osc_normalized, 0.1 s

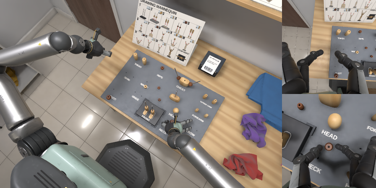R 499 -149 30, 44 25 -86, 49 -87 0, 34, tips 0 -27 145, 23 103 129, 0 25 146, -23 103 129. L 595 342 263, 50 0 -87, -1 -100 0, 30, tips 0 25 145, 23 -102 129, 0 -23 147, -23 -103 129. Base. Camera 304 -163 1049, 22 25 -94, 55 -83 -9

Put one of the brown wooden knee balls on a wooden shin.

[0.000, 0.000, 0.000, 0.000, 0.000, 0.000, 0.55, 0.000, 0.013, 0.000, 0.000, 0.000, 0.000, 0.000, -0.013, 0.000, 0.000, 0.000, 0.000, 0.000, 0.000, 0.000, 0.000, 0.000, 0.000, 0.52, 0.000, 0.000, 0.000, 0.000, 0.000, 0.000, 0.000, 0.000, 0.000, 0.000, 0.000, 0.000, 0.000, 0.000, 0.000]
